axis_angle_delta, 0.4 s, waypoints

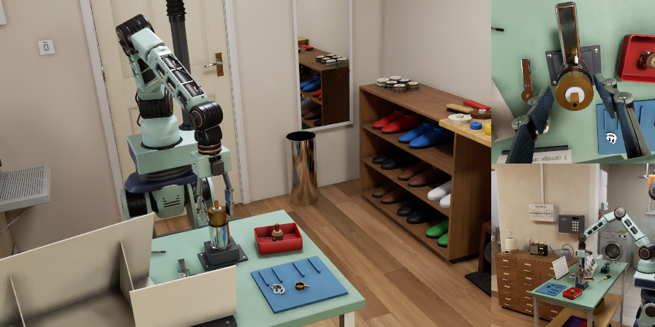R 538 43 154, 0 -1 -100, -12 99 -1, 66. Base. Camera 1865 -289 838, -88 29 -37, 34 94 -8

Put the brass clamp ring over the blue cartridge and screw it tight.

position: 0.0 0.0 0.0; rotation: 0.00 0.01 1.00 52.2
base: 0.0 0.0 0.0
